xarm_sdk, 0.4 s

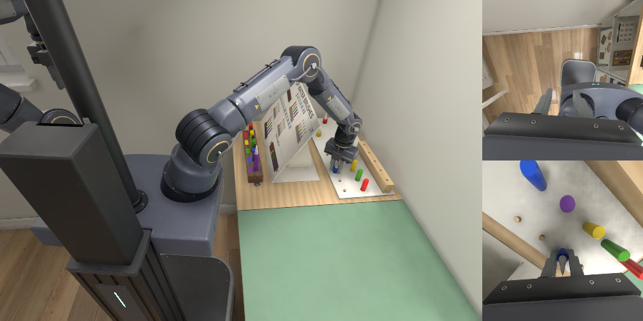R 345 -643 28, 0 0 -100, -58 -82 0, 21. L 236 234 422, 0 0 -100, 0 -100 0, 40. Base. Camera -495 -352 806, 74 8 -67, 9 -100 -2
right.set_servo_cartesian([344.9, -643.3, 27.5, 179.9, -0.2, -35.3])
right.set_gripper_position(164)
left.set_servo_cartesian([235.8, 234.3, 422.5, 179.8, 0.2, 0.0])
left.set_gripper_position(313)
base.move(0.0, 0.0, 0.0)

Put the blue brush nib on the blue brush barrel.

right.set_servo_cartesian([350.2, -641.1, 71.4, 179.8, 1.5, -27.8])
right.set_gripper_position(87)
left.set_servo_cartesian([235.9, 234.2, 422.5, 179.8, 0.2, 0.0])
base.move(0.1, 0.0, 0.0)
